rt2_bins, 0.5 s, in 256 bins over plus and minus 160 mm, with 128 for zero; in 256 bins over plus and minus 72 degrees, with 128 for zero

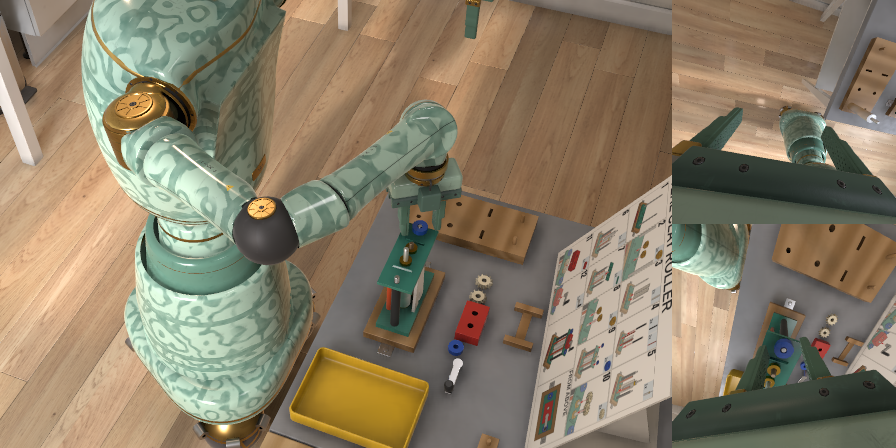R 521 -136 157, 1 -1 -100, 84 54 0, 44. L 489 296 270, 0 0 -100, 0 -100 0, 110. Base. Camera 769 -1088 1280, -25 61 -75, 93 37 -2

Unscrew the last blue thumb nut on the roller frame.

0 115 140 129 128 128 74 154 128 128 128 128 128 128 0 128 128 128
